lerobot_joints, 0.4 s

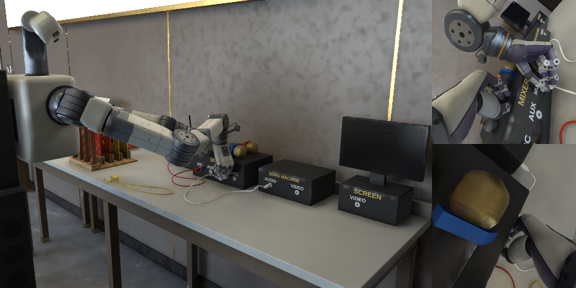R joints 59 36 -52 70 54 -102 119, 626 -291 847, 4 49 -87, -10 -87 -49, 5, tips 13 36 124, 24 56 125, 6 55 125, -10 43 56, -22 42 51. L joints 75 0 -92 70 16 -32 47, 661 -213 930, 55 -20 -81, -44 76 -48, 10, tips 14 -35 124, 24 -60 126, 6 -60 125, -10 -40 66, -22 -39 60. Torso joints 672. Base. Camera -483 -1325 1326, 71 67 -22, 69 -72 0
{"right_j1.pos": 58.6, "right_j2.pos": 35.5, "right_j3.pos": -51.7, "right_j4.pos": 70.4, "right_j5.pos": 53.8, "right_j6.pos": -102.2, "right_j7.pos": 119.2, "right_grip.pos": 5, "right_thumb_x.pos": 13.4, "right_thumb_y.pos": 35.7, "right_thumb_z.pos": 123.6, "right_index_x.pos": 23.9, "right_index_y.pos": 55.6, "right_index_z.pos": 125.4, "right_middle_x.pos": 5.7, "right_middle_y.pos": 55.1, "right_middle_z.pos": 124.6, "right_ring_x.pos": -9.8, "right_ring_y.pos": 42.5, "right_ring_z.pos": 55.8, "right_little_x.pos": -21.9, "right_little_y.pos": 41.5, "right_little_z.pos": 50.7, "left_j1.pos": 74.8, "left_j2.pos": 0.3, "left_j3.pos": -91.7, "left_j4.pos": 69.7, "left_j5.pos": 16.2, "left_j6.pos": -31.5, "left_j7.pos": 46.7, "left_grip.pos": 11, "left_thumb_x.pos": 13.8, "left_thumb_y.pos": -35.0, "left_thumb_z.pos": 124.0, "left_index_x.pos": 23.5, "left_index_y.pos": -60.3, "left_index_z.pos": 125.5, "left_middle_x.pos": 6.0, "left_middle_y.pos": -60.1, "left_middle_z.pos": 125.3, "left_ring_x.pos": -9.9, "left_ring_y.pos": -40.0, "left_ring_z.pos": 66.4, "left_little_x.pos": -21.5, "left_little_y.pos": -39.3, "left_little_z.pos": 59.5, "t1.pos": 672.5, "forward.pos": 0.0, "left.pos": 0.0, "turn_left.pos": 0.0}

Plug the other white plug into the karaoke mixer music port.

{"right_j1.pos": 59.8, "right_j2.pos": 33.8, "right_j3.pos": -52.0, "right_j4.pos": 67.1, "right_j5.pos": 53.2, "right_j6.pos": -101.2, "right_j7.pos": 117.8, "right_grip.pos": 0, "right_thumb_x.pos": 17.1, "right_thumb_y.pos": 49.8, "right_thumb_z.pos": 118.9, "right_index_x.pos": 22.1, "right_index_y.pos": 47.1, "right_index_z.pos": 122.2, "right_middle_x.pos": 5.6, "right_middle_y.pos": 48.5, "right_middle_z.pos": 121.4, "right_ring_x.pos": -9.9, "right_ring_y.pos": 42.8, "right_ring_z.pos": 55.8, "right_little_x.pos": -21.3, "right_little_y.pos": 41.1, "right_little_z.pos": 51.0, "left_j1.pos": 74.1, "left_j2.pos": -0.2, "left_j3.pos": -91.9, "left_j4.pos": 68.3, "left_j5.pos": 16.3, "left_j6.pos": -30.6, "left_j7.pos": 46.8, "left_grip.pos": 25, "left_thumb_x.pos": 23.9, "left_thumb_y.pos": -21.4, "left_thumb_z.pos": 126.0, "left_index_x.pos": 23.8, "left_index_y.pos": -60.4, "left_index_z.pos": 124.7, "left_middle_x.pos": 6.8, "left_middle_y.pos": -60.6, "left_middle_z.pos": 125.4, "left_ring_x.pos": -9.9, "left_ring_y.pos": -40.4, "left_ring_z.pos": 66.3, "left_little_x.pos": -21.3, "left_little_y.pos": -39.3, "left_little_z.pos": 59.6, "t1.pos": 672.1, "forward.pos": 0.0, "left.pos": 0.1, "turn_left.pos": 0.0}
